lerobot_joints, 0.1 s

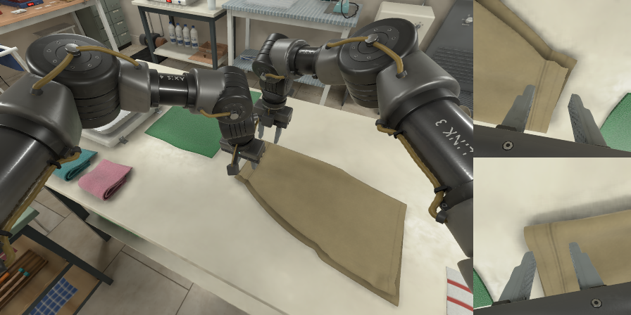R joints 100 3 -128 51 -65 30 -6, 669 -161 931, 0 0 -100, -53 -85 0, 44. L joints 98 -6 -110 80 -61 -3 145, 567 -74 930, 25 -16 -96, 53 85 0, 44. Torso joints 745. Base. Head -5 48. Camera 129 -7 1439, 67 -6 -74, -9 -100 0
{"right_j1.pos": 99.6, "right_j2.pos": 3.0, "right_j3.pos": -127.9, "right_j4.pos": 51.3, "right_j5.pos": -65.1, "right_j6.pos": 30.1, "right_j7.pos": -5.9, "right_grip.pos": 40, "left_j1.pos": 98.0, "left_j2.pos": -6.4, "left_j3.pos": -109.8, "left_j4.pos": 79.7, "left_j5.pos": -60.9, "left_j6.pos": -2.6, "left_j7.pos": 145.3, "left_grip.pos": 40, "t1.pos": 745.0, "forward.pos": 0.0, "left.pos": 0.0, "turn_left.pos": 0.0, "pan.pos": -5.0, "tilt.pos": 47.9}

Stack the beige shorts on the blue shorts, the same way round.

{"right_j1.pos": 98.6, "right_j2.pos": 2.1, "right_j3.pos": -128.4, "right_j4.pos": 49.3, "right_j5.pos": -64.9, "right_j6.pos": 30.5, "right_j7.pos": -5.4, "right_grip.pos": 40, "left_j1.pos": 97.5, "left_j2.pos": -6.8, "left_j3.pos": -109.9, "left_j4.pos": 79.9, "left_j5.pos": -60.0, "left_j6.pos": -3.6, "left_j7.pos": 144.5, "left_grip.pos": 40, "t1.pos": 745.0, "forward.pos": 0.1, "left.pos": 0.0, "turn_left.pos": 0.0, "pan.pos": -5.1, "tilt.pos": 47.9}
